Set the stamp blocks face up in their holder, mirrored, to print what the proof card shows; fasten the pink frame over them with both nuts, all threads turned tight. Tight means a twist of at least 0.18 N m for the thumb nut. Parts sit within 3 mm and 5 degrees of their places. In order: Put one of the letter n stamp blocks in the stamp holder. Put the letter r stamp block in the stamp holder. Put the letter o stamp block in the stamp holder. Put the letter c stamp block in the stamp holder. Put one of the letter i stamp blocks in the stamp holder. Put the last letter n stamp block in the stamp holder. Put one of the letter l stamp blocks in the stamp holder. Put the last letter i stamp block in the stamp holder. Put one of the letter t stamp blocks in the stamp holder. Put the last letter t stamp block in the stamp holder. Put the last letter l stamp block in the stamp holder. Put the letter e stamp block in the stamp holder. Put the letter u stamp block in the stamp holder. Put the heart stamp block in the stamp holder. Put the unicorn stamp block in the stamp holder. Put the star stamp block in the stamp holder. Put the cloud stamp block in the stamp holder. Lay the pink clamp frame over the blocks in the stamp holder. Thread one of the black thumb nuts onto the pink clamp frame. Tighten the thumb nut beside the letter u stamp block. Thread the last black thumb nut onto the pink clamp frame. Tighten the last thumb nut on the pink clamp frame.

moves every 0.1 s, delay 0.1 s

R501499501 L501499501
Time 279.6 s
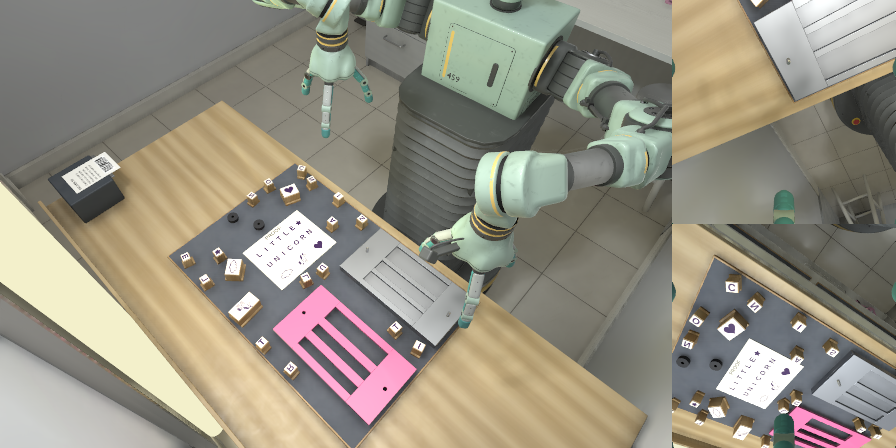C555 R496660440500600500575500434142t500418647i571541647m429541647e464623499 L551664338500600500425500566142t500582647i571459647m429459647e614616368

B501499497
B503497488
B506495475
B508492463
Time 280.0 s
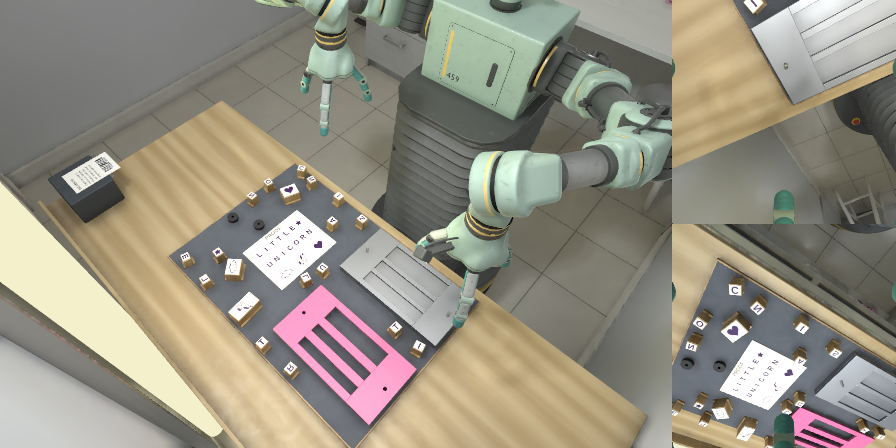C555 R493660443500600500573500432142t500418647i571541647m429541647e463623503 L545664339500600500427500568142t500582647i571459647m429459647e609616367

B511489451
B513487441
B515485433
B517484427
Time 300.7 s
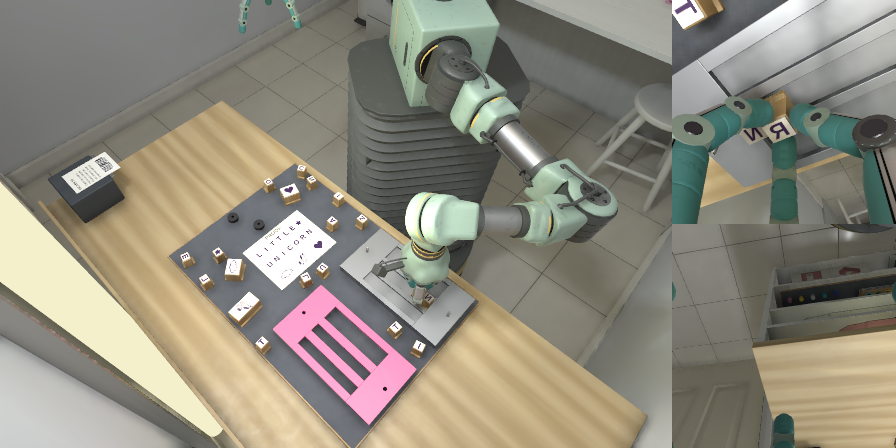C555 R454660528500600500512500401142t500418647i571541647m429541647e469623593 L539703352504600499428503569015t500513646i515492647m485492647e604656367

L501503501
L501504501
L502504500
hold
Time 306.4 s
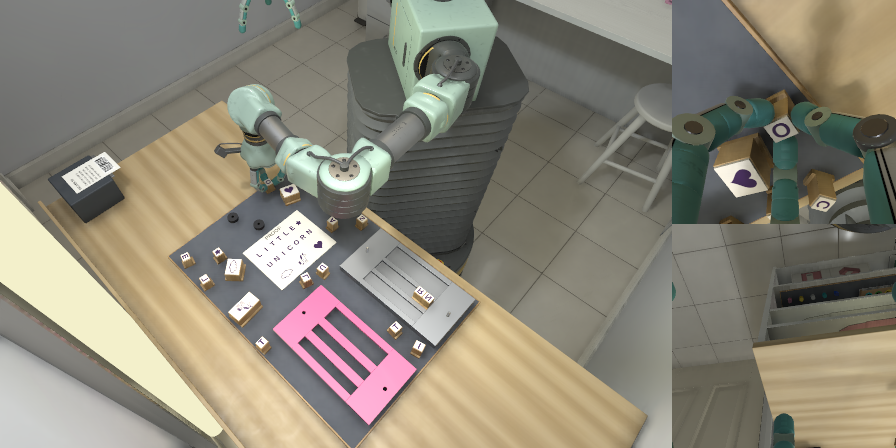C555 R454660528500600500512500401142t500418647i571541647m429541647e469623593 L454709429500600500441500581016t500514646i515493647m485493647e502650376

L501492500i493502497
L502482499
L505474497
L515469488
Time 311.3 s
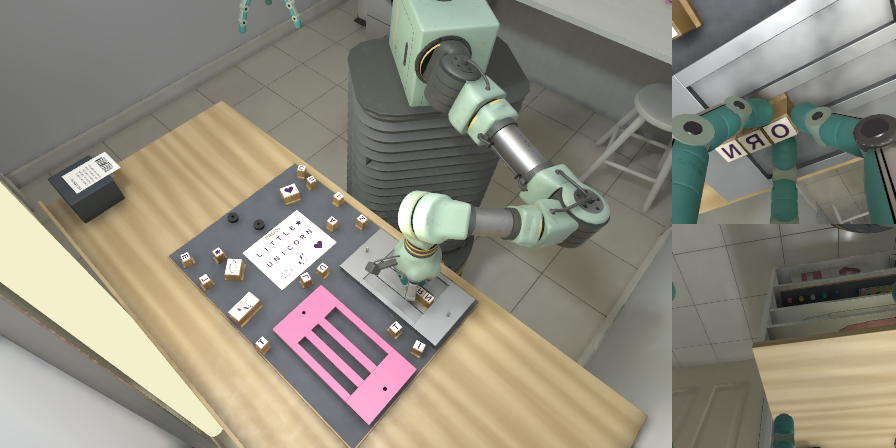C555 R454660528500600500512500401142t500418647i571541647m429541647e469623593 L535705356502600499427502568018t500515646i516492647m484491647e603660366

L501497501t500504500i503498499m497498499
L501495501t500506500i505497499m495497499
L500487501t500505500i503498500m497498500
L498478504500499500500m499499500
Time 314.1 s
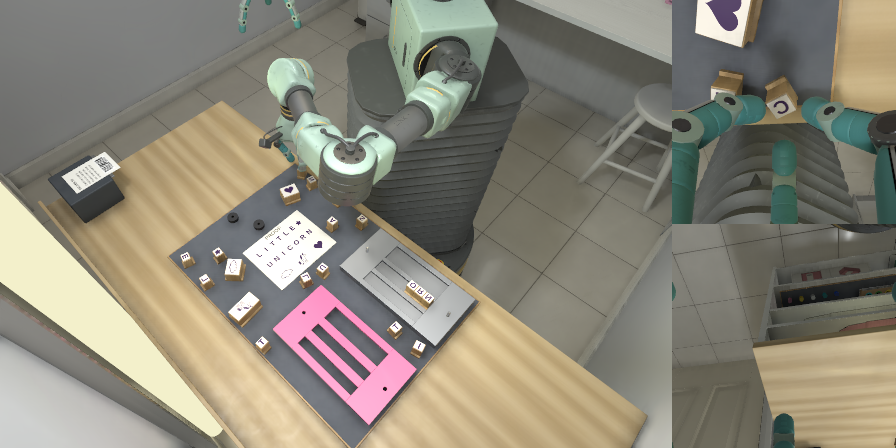C555 R454660528500600500512500401142t500418647i571541647m429541647e469623593 L474702440500600500404500529029t500522646i520489647m480489647e503641376

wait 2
L501504500
L501509499
L501513499
L501513500
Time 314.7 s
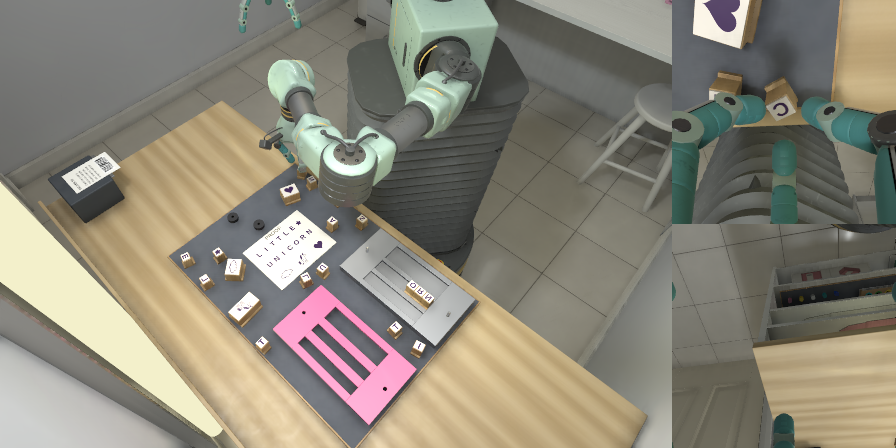C555 R454660528500600500512500401142t500418647i571541647m429541647e469623593 L474704440500600500404500529029t500522646i520489647m480489647e503643376

L501512500
L501511501t500496500i496502500m504502500
L501508500t500495500i495503500
Lt500495500i495503500m504502500
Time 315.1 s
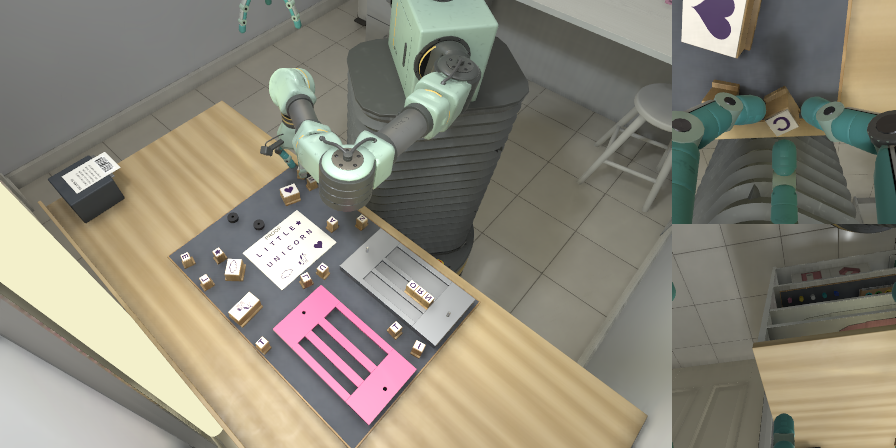C555 R454660528500600500512500401142t500418647i571541647m429541647e469623593 L474708440500600500404500529026t500520647i519490647m482490647e502645376

Lt500495500i495503500m505502500
Lt500495500i495503500m502501500
Lt500495500i499500499m500500499
Lt500499499i495502498m504502498
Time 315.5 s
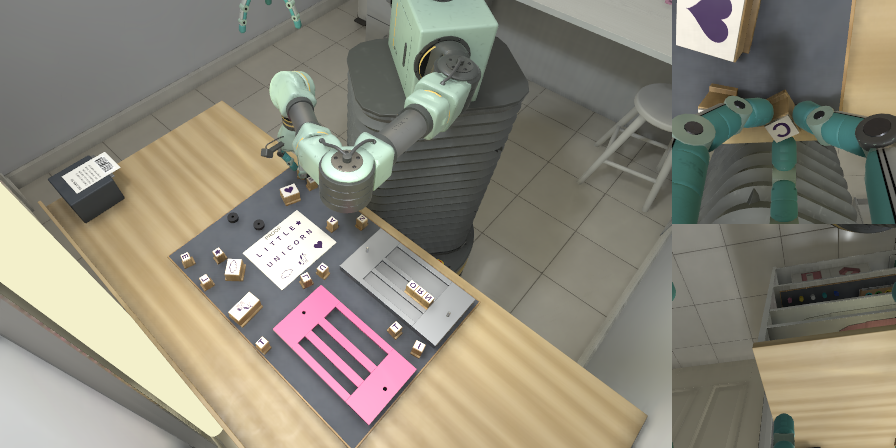C555 R454660528500600500512500401142t500418647i571541647m429541647e469623593 L474709440500600500404500529017t500515647i515492648m484491647e503645376

Lt500497498i492504496m509505496
L501498501t500498498
L501496501i492502496m508503497
L501491501i492501497m507502498
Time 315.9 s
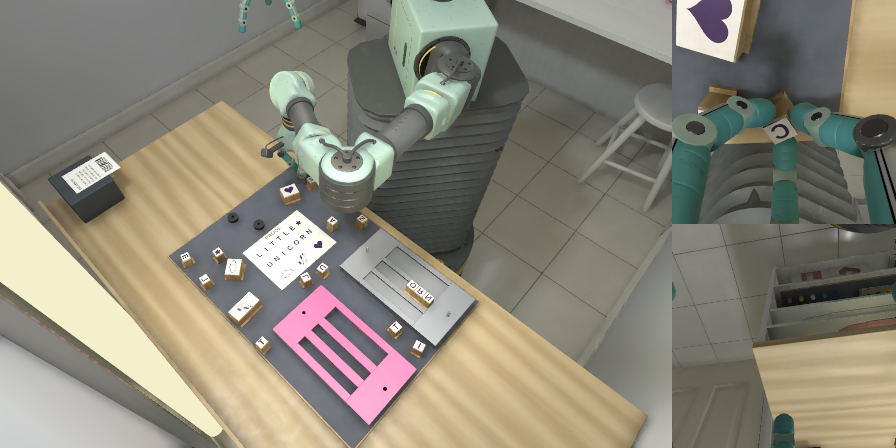C555 R454660528500600500512500401142t500418647i571541647m429541647e469623593 L474709440500600500404500529015t500514646i515494647m485492646e503645376

L502482499500501500500
L504473496m507502497
L511469484500503500500
L521469471500505500500m508502497
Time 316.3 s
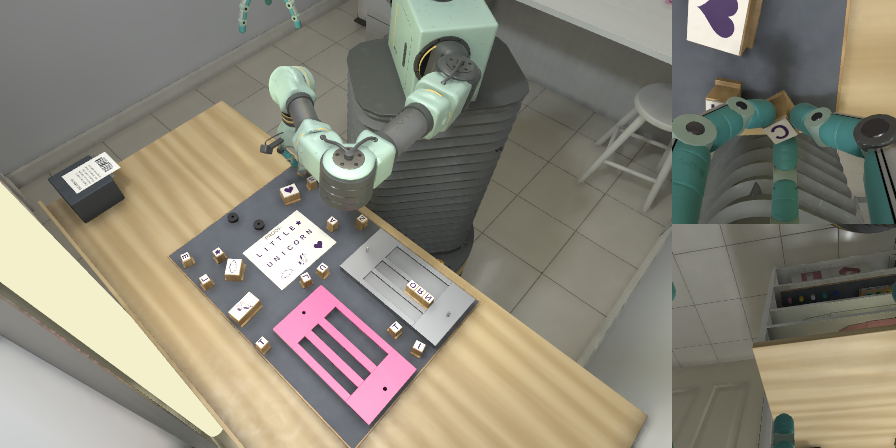C555 R454660528500600500512500401142t500418647i571541647m429541647e469623593 L475703439500600500405500530015t500513646i514493647m484492647e505641375

L530475457500507500500
L537482448500509500500
L542489442499510499500
L545493438499510499500
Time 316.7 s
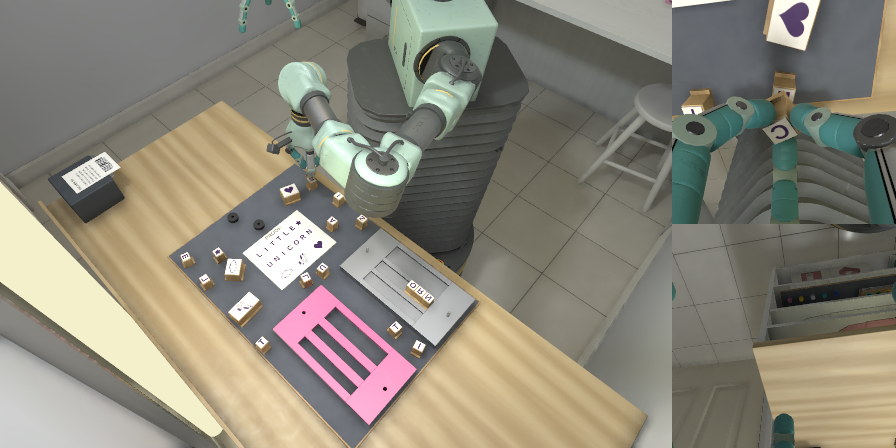C555 R454660528500600500512500401142t500418647i571541647m429541647e469623593 L484696425500600500407500537015t500513646i514493647m484492647e524639364

L546496435499511499500
L547498434499511499500
L547499434499512499500
L547499435499512499500
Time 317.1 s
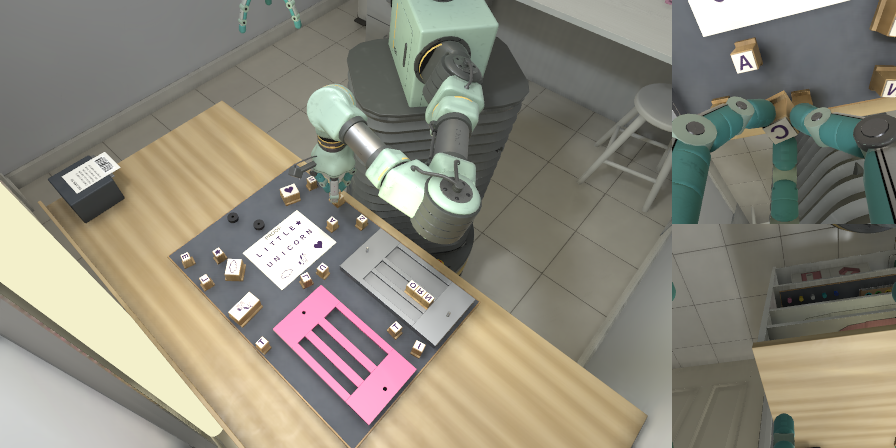C555 R454660528500600500512500401142t500418647i571541647m429541647e469623593 L499695404501600500412501548015t500513646i514493647m484492647e553645355

L545500437499511499500t500499500
L543501440499510499500
L540502445499509499500
L537503449499509499500m508501497e552519511
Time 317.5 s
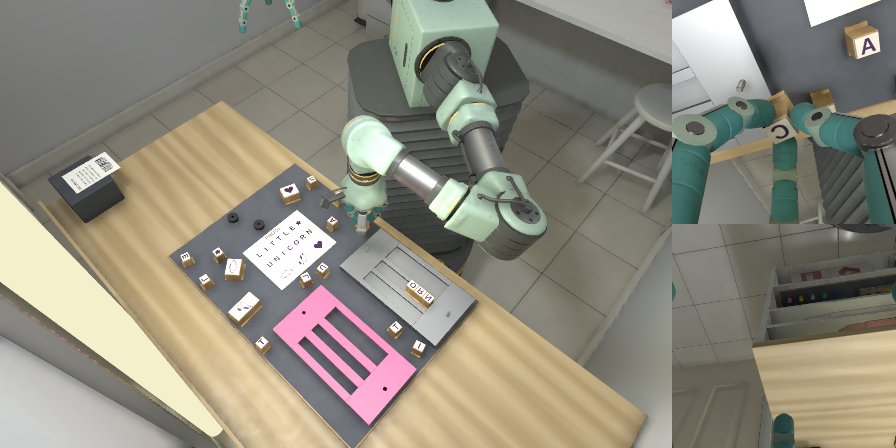C555 R454660528500600500512500401142t500418647i571541647m429541647e469623593 L514695384501600500419501559015t500514646i514493647m484492647e578655357

L533504453499508499500i492501497e545510511
L530506457498508499500e538502512
L526508463498507499500e532499510
L522510469499506499500
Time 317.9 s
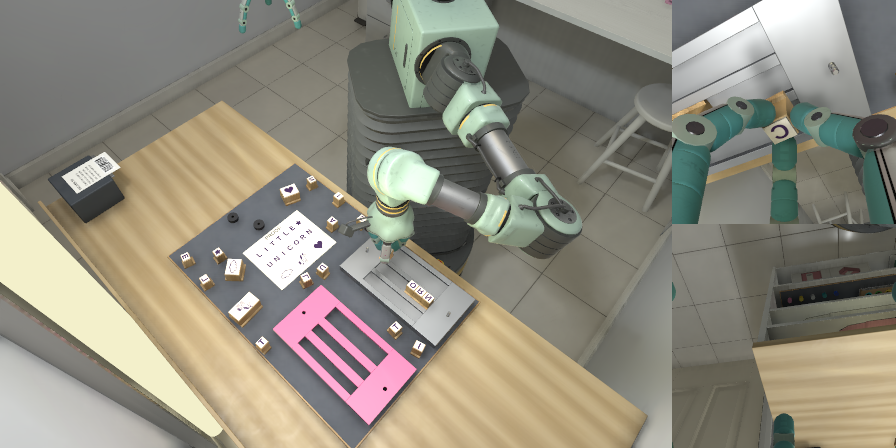C555 R454660528500600500512500401142t500418647i571541647m429541647e469623593 L525697368502600499425502566015t500514646i514493647m485492647e592658361

L517514478
L511513485499502500500
L506510493499501500500
hold
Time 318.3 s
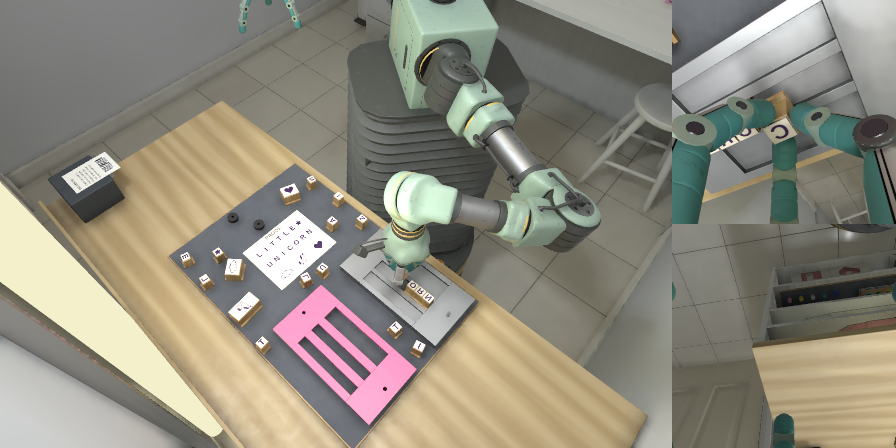C555 R454660528500600500512500401142t500418647i571541647m429541647e469624593 L530702361502600499428503569015t500514646i514493647m485492647e598659363

hold
hold
hold
L502498498502500500500
L504498497504500500500
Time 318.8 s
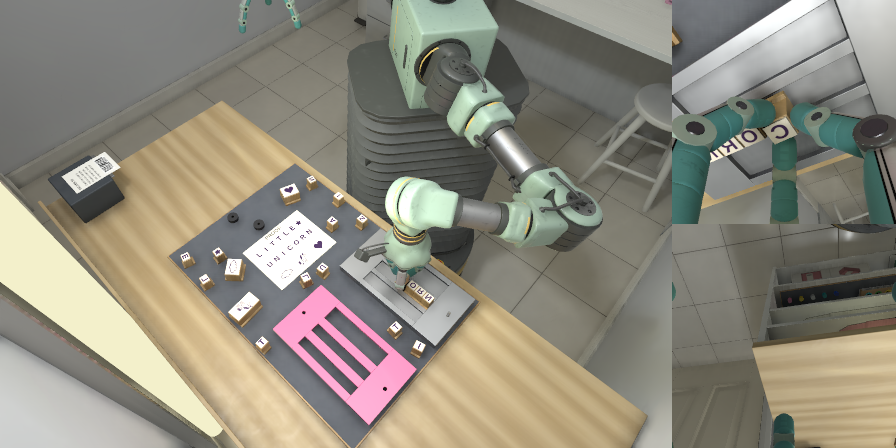C555 R454660528500600500512500401142t500418647i571541647m429541647e469624593 L531703360502600498428503569015t500514646i514493647m485492647e598659363

L504499497
hold
L501500500
L501500501
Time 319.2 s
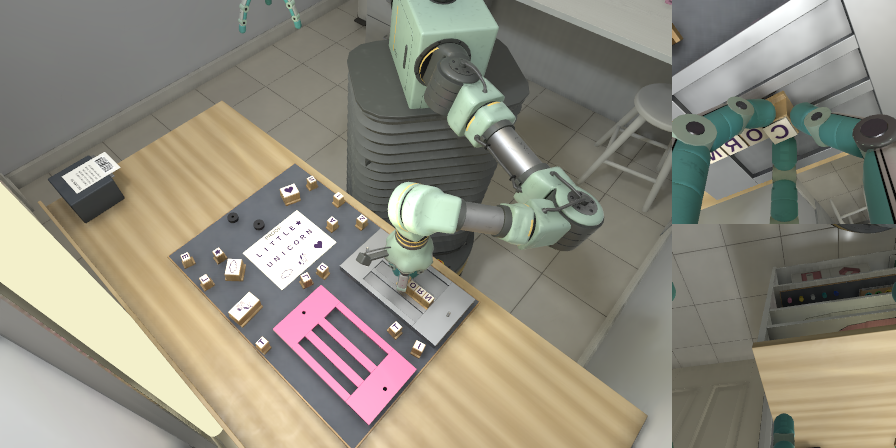C555 R454660528500600500512500401142t500418647i571541647m429541647e469624593 L531703359502600502428501569015t500514646i514493647m485492647e599659364

L501502501
L501503501
L501504500
L502504500
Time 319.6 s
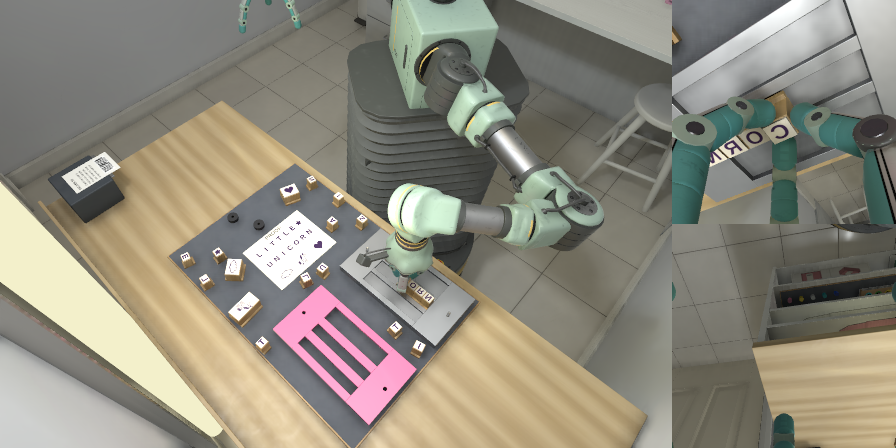C555 R454660528500600500512500401142t500418647i571541647m429541647e469624593 L531704359503600502428501569015t500514646i514493647m485492647e599659364

L502503500
hold
hold
hold
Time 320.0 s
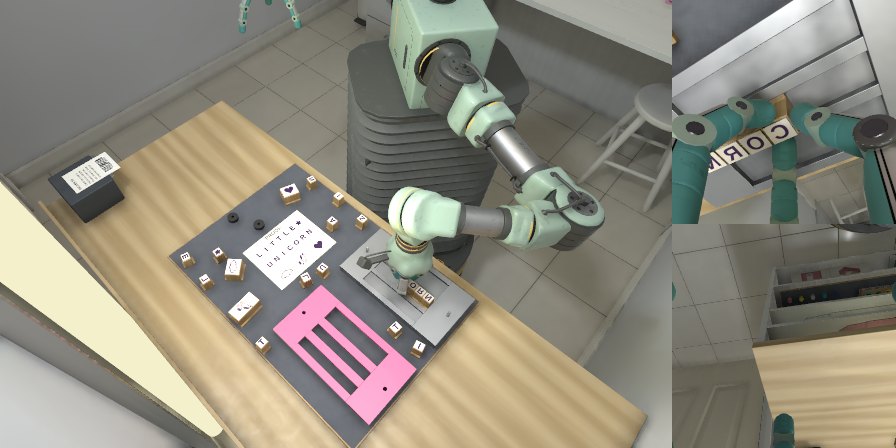C555 R454660528500600500512500401142t500418647i571541647m429541647e469624593 L532706359502600502428501569016t500514646i515493647m484491647e599659364

Lt500499500i496500499m504501499
Lt500501500i499500500m501500500
L500498501t500502500i501499500m499499500
Lt500503500i502499500m498498500
L501497501t500504500i503498500m497498500
L501495501t500506500i505497499m495497499
L500485502500498500500t500505500i503497499m497498499
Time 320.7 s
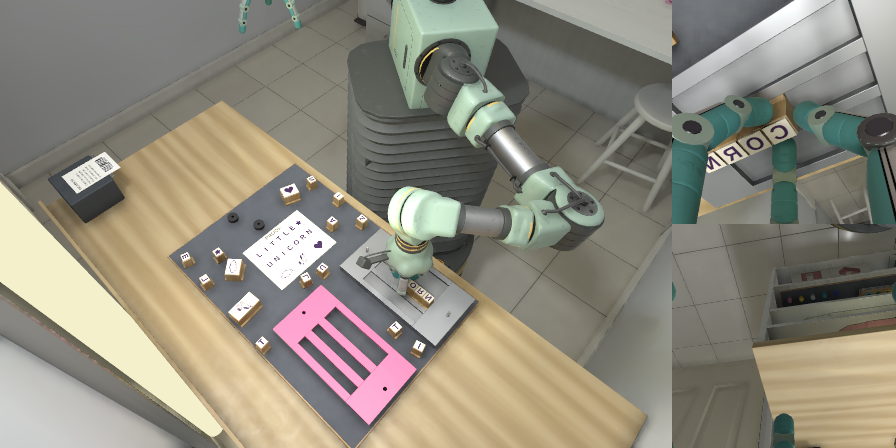C555 R454660528500600500512500401142t500418647i571541647m429541647e469624593 L532705359503600502428501569022t500518646i517491647m482490647e599659364

L498476506500493499500t500504500m499499499
L492474517499476499500m501500500e484498493
L486478529499458499500e477503491
L480485537498444500500e470510489
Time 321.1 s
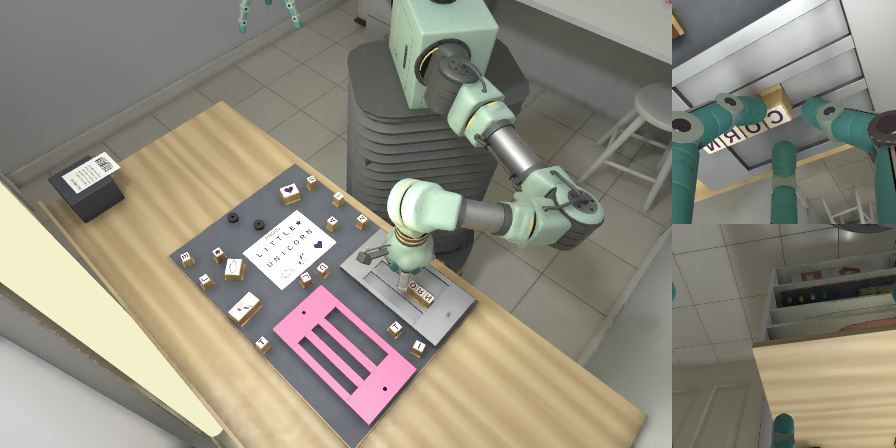C555 R454660528500600500512500401142t500418647i571541647m429541647e469624593 L530699362503600502419501558029t500522646i519489646m480488646e596658362

L478491541498439500500e467509489
L479496541498438500500e464508490
L479497541499439500500e463503491
L481498539499441500500e466500491
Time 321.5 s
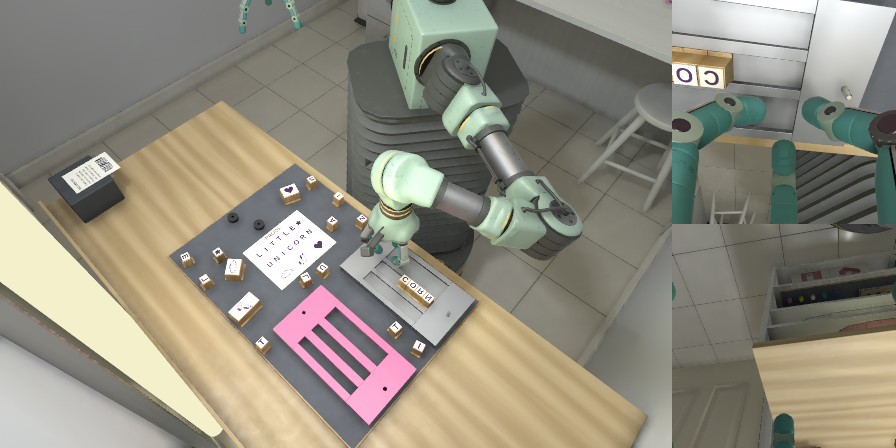C555 R454660528500600500512500401142t500418647i571541647m429541647e469624593 L523696374502600501400502495029t500522646i519489646m481489647e585661359

L481498538499443500500
L482498536499445500500
L481498536499446500500
L482499536499446500500
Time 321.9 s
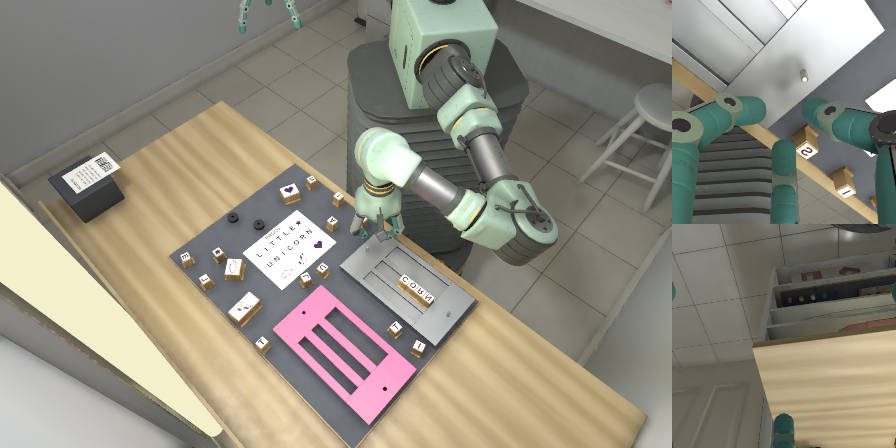C555 R454660528500600500512500401142t500418647i571541647m429541647e469624593 L516696386502600500422502437029t500522646i519489646m481489647e574658356

L482499536499446500500
L482499536500446501500
L482500536500445501500
L482501536500445500500e458470503
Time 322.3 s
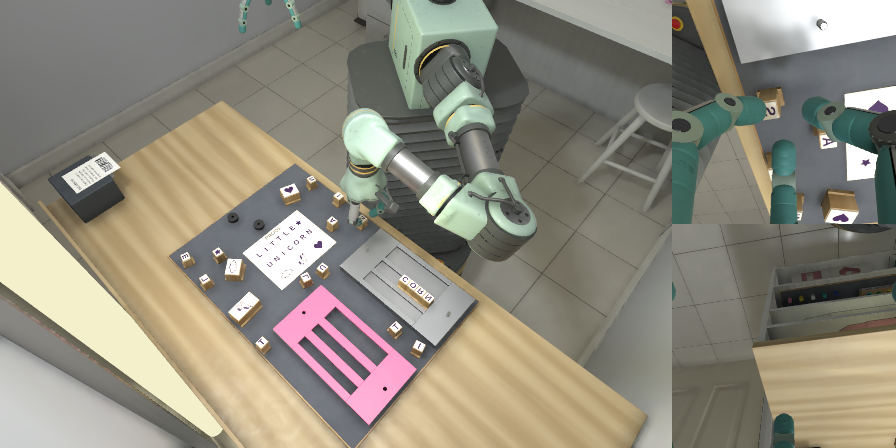C555 R454660528500600500512500401142t500418647i571541647m429541647e469624592 L509697397501600500472500404029t500522646i519489646m481489647e562649355

L481502536500444499500e453474505
L481503537500443498500e449482507
L481506537500444499500e449489509
L484511533500452499500
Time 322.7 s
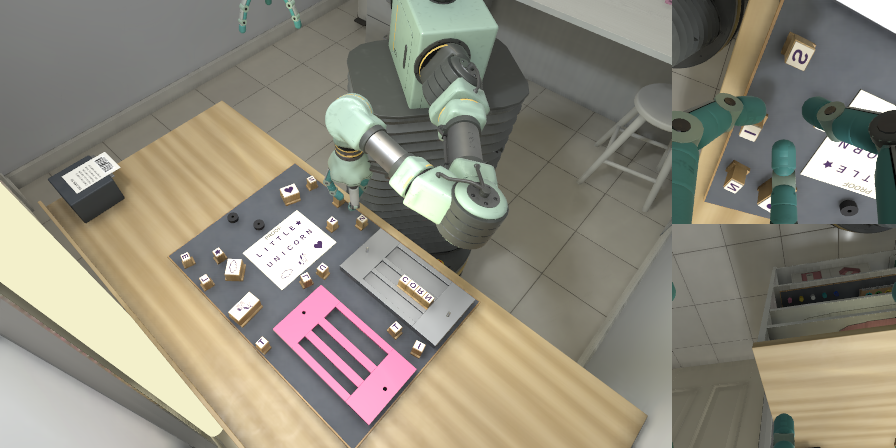C555 R454660528500600500512500401142t500418647i571541647m429541647e469624593 L503698409503600500533499406029t500522646i519489646m481489647e546642357

L488513525500462499500
L493510515500477499500
L497505507500488500500
hold
